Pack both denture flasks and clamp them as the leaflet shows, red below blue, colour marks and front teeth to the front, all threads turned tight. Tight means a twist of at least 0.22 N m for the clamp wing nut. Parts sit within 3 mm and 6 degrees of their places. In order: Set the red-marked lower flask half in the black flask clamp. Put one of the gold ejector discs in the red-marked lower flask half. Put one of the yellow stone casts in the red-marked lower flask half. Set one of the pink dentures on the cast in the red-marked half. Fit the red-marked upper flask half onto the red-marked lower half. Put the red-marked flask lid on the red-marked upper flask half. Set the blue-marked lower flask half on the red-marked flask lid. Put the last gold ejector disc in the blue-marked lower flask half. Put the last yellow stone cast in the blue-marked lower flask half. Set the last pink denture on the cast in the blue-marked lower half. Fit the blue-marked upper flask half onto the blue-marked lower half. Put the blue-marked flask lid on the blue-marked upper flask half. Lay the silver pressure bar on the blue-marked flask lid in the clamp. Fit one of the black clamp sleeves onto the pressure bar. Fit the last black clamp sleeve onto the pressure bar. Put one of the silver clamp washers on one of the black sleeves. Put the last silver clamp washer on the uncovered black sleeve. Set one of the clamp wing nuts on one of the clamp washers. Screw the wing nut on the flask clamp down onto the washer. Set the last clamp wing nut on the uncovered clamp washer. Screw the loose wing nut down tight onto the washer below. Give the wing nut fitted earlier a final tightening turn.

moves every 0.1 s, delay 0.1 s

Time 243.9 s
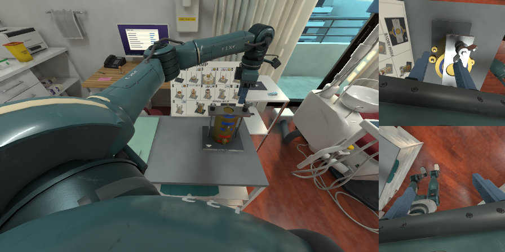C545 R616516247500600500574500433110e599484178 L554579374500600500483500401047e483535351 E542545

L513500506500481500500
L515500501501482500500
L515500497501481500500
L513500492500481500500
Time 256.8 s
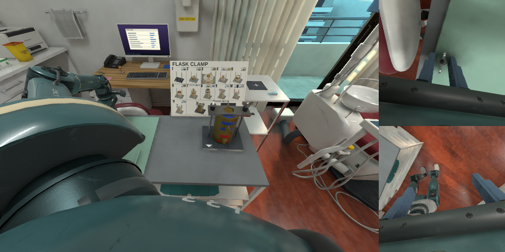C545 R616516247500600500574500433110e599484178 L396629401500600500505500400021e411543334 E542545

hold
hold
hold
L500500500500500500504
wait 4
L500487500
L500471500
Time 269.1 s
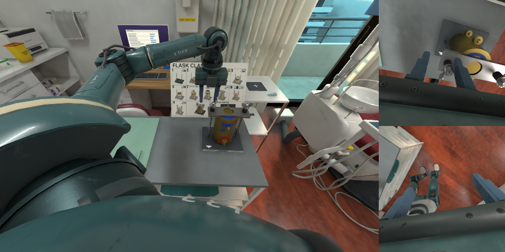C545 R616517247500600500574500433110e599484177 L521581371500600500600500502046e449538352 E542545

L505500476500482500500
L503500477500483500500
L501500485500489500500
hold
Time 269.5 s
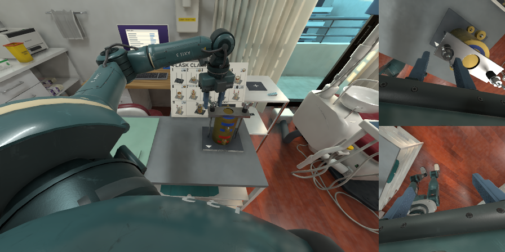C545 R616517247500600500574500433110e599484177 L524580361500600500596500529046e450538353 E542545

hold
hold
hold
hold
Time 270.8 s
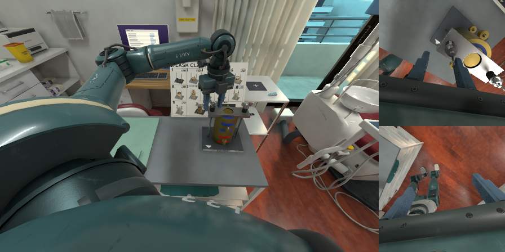C545 R616517247500600500574500433110e599484177 L523580359500600500593500537046e449538352 E542545

L488500493499481500500
L486500500500481500500
L486500505500481500500
L489500510500481500500
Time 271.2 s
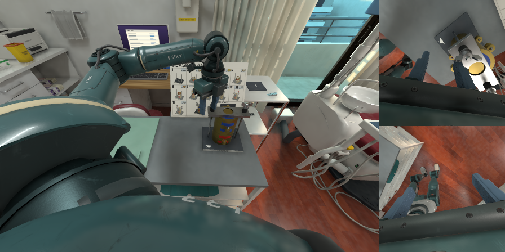C545 R616517247499600500574501433110e599484177 L518581356500600500579500562047e443538351 E542545

L492500513500481501500
L497500514499481501500
L504500513499481500500
L511500511500481500500
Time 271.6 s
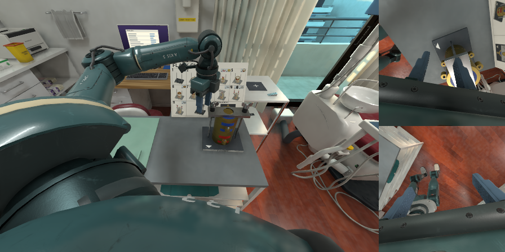C545 R616517247500600500574500433110e599484177 L515581361500600500558500581046e441539351 E542545

L515500509501481500500
L520500505501481500500e518497504
L522500501500482500488e520496505
L516500502500489500500
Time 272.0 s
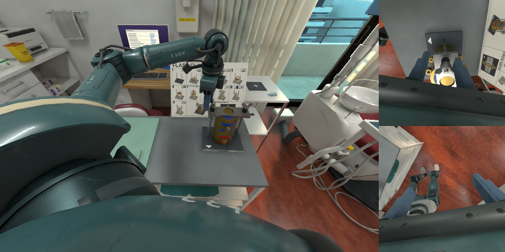C545 R616517247500600500574500433110e599484177 L521581364500600500532500595046e448538352 E542545

L508500505500497499464
L502500504500500499500
hold
hold
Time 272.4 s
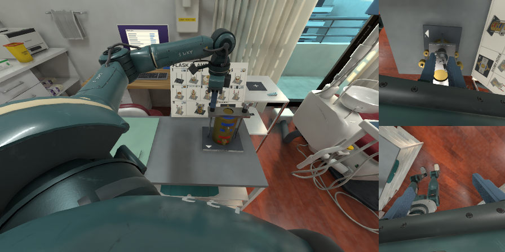C545 R616517247500600500574500433110e599484177 L525581365500600500522500597018e452538353 E542545

hold
hold
L500500500
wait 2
L500500500500523500500
L500500500500545500500
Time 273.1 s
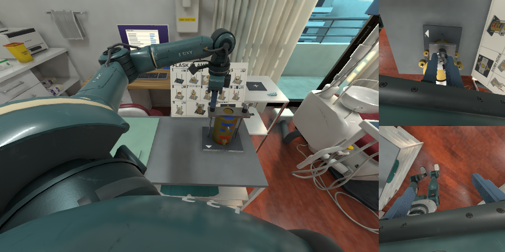C545 R616517247500600500574500433110e599484177 L525581365500600500522500597016e451538353 E542545

L500500500500553500500
L500500500500553500500
L500500500500553499500
L500500500500554499500
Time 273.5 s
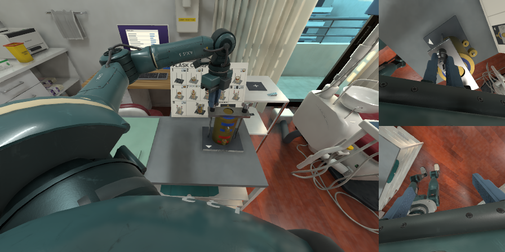C545 R616517247500600500574500433110e599484177 L525581365500600500582501557016e452538353 E542545

L500500500501554499500e499497501
L500500500501554499500
L500500500500554499500
L500500500500553499500
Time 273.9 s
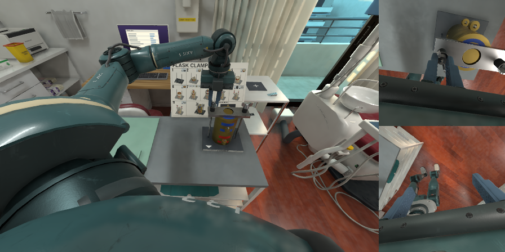C545 R616517247500600500574500433110e599484177 L525581365500600500598500479016e452538353 E542545

L500500500500553499500
L501500500500554499500
L501500500500554499500
L501500500500554499500
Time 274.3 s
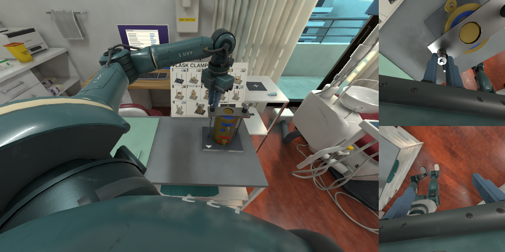C545 R616517247500600500574500433110e599484177 L525581365499600500553500415016e452539353 E542545

L501500500500554499500
L501500500500554499500e499497501
L501500500500554499500
L501500500500554499500
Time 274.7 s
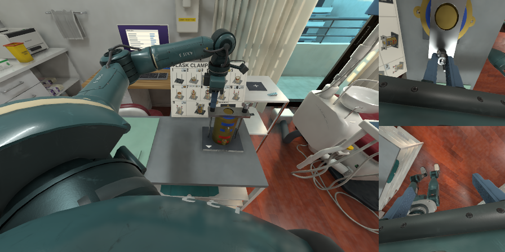C545 R616517247500600500574500433110e599484177 L525581365499600500475500403016e452538353 E542545

L501500500500554499500
L501500500500554499500
L501500500500554499500
L500500500500554500500
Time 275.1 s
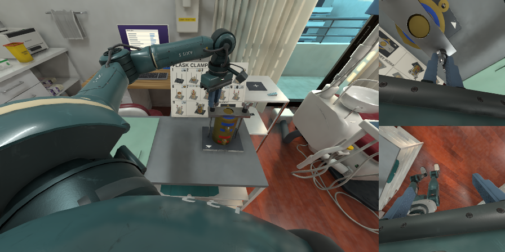C545 R616517247500600500574500433110e599484177 L525581365500600500413500452016e452538353 E542545

L500500500500553500500
L500500500500552500500e498498500
L500500500500540500500
L500500500500526500500
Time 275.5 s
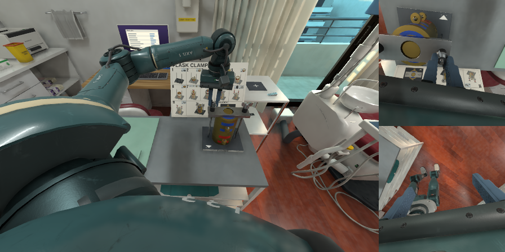C545 R616517247500600500574500433110e599484177 L525581365500600500404500528016e452538353 E542545

L500500500500520500500
L500500500500499500500
hold
hold
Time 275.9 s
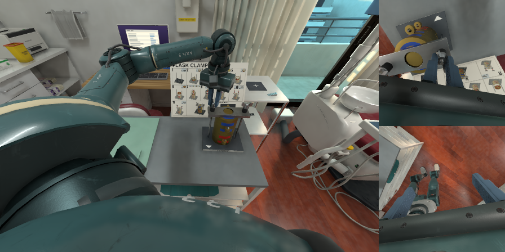C545 R616517247500600500574500433110e599484177 L525581365500600500413500549016e452538353 E542545

hold
hold
L500500500500499500518
hold
hold
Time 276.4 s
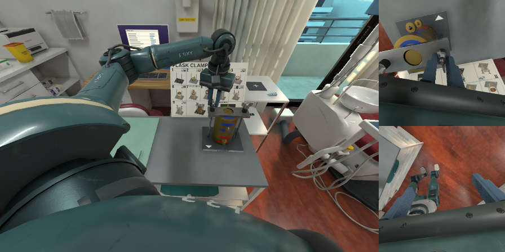C545 R616517247500600500574500433110e599484177 L525581365500600500411500546023e452538353 E542545

hold
hold
L500492500
L500482500
